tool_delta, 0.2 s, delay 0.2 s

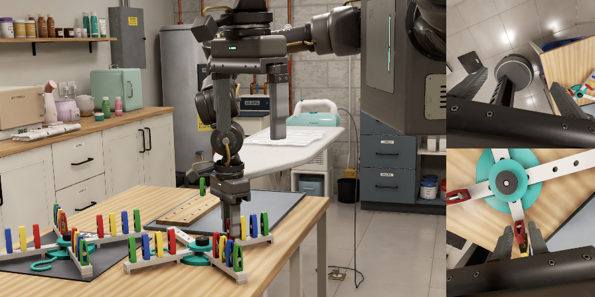R 4 416 1303, 0 100 0, -45 0 89, 28. L 32 114 812, 0 100 0, -58 0 81, 110. Base. Camera 469, -1 17 98, 100 3 0

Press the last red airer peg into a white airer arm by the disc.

R496507441500500503500 L500500500 B500500500
